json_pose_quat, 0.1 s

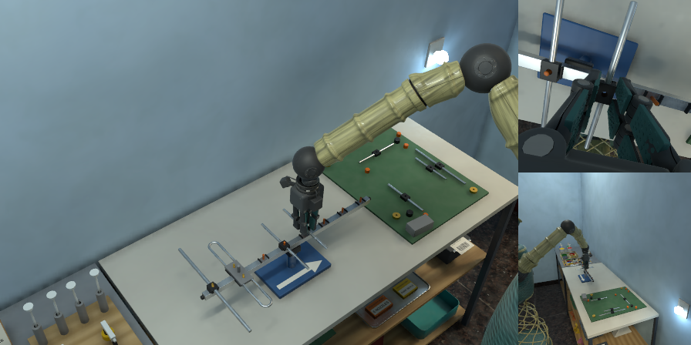R 755 -7 966, 0 0 -100, -19 -98 0, 21. Base. Camera 51 966 2231, 50 -55 -67, -74 -67 0
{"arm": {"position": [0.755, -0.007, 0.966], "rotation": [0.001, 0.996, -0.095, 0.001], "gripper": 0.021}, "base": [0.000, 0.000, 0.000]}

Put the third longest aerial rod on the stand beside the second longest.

{"arm": {"position": [0.754, -0.007, 0.956], "rotation": [0.000, 0.996, -0.095, 0.001], "gripper": 0.000}}
